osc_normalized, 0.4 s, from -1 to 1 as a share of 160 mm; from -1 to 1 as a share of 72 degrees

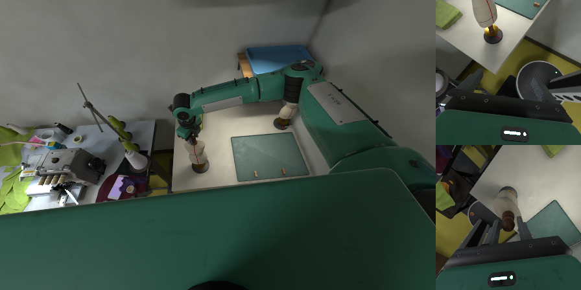R 497 52 331, 1 0 -100, 80 -60 1, 38. L 248 254 207, 39 -54 -74, -89 -42 -16, 110. Base. Camera 119 -23 915, 49 -5 -87, -12 -99 -1

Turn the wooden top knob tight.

[0.001, 0.002, -0.005, -0.003, 0.002, 0.003, 0.51, 0.000, 0.000, 0.000, 0.000, 0.000, 0.000, -1.00, 0.000, 0.000, 0.000]
